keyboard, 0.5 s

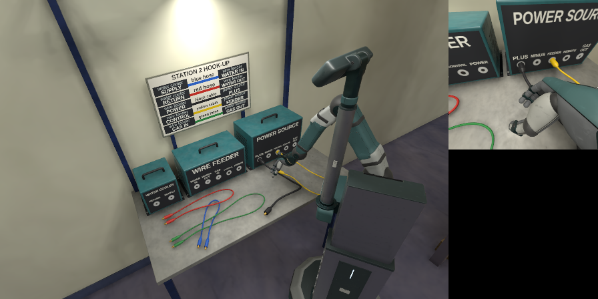R 193 1001 1074, -58 79 -22, 8 32 94, 42, tips 15 19 125, 21 75 126, 5 75 126. Base. Camera 1977, -6 59 80, 100 10 0

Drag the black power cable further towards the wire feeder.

> d2 f3 s40 i9 q18 l5 x1
